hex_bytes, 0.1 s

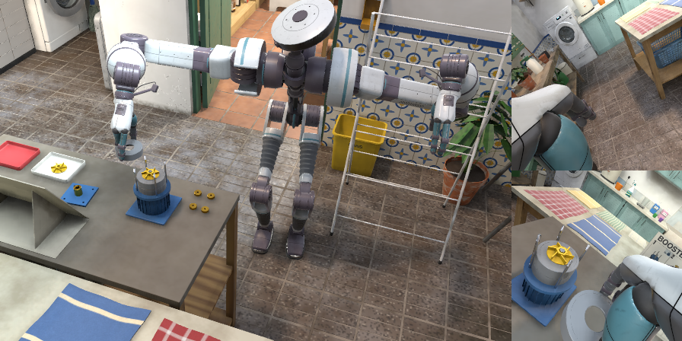R -414 1074 1449, 0 100 0, -19 0 -98, 60, tips 21 4 153, 22 113 155, 8 55 79. L 661 995 1447, 0 100 0, 17 0 98, 119, tips 21 14 152, 30 -130 154, 6 -130 154. Base. Camera 1253, 2 63 78, 100 -4 0

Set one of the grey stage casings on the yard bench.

7CA7CD92780A80B7EF9FC800800800800800800800800800800800800800800800000800800800800800800800800800800800800
